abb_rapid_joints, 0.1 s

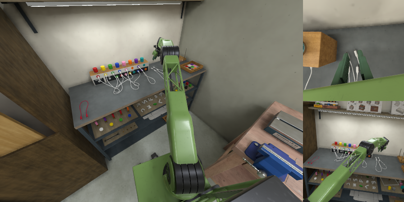R joints 17 63 38 22 57 -52, 1221 -273 116, 46 19 -87, 43 -90 4, 24. Torso joints 584. Base. Camera 16 168 648, 67 -23 -71, -32 -95 0
MoveAbsJ [16.8,63.5,37.8,21.8,56.9,-51.7], vmax, fine, tool0;
g_MoveTo 24.3;
Set_torso [583.7];
Set_base [0.0,0.0,0.0];

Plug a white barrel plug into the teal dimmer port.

MoveAbsJ [17.2,67.1,35.6,23.3,57.9,-54.3], vmax, fine, tool0;
Set_base [0.1,-0.2,0.0];
